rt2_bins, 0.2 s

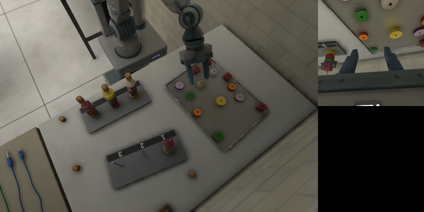R 562 108 131, 60 -10 -80, 16 99 0, 54. Base. Camera 804 -213 712, -35 20 -92, 51 86 -1

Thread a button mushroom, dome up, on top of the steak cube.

0 112 153 109 128 128 128 129 128 128 128
